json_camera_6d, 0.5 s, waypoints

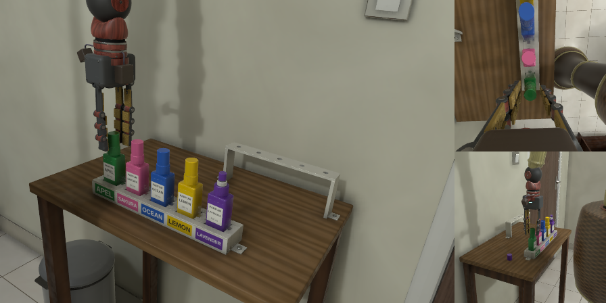R -247 -29 798, -9 92 38, -52 28 -81, 42. Base. Camera 433, 9 -92 -38
{"arm": {"position": [-0.247, -0.029, 0.798], "rotation": [0.852, 0.265, -0.450, -0.515, 0.282, -0.809], "gripper": 0.042}, "base": [0.000, 0.000, 0.000]}

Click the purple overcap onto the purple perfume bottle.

{"arm": {"position": [-0.262, -0.073, 0.835], "rotation": [0.852, 0.267, -0.450, -0.515, 0.282, -0.809], "gripper": 0.039}, "base": [0.000, 0.000, 0.000]}
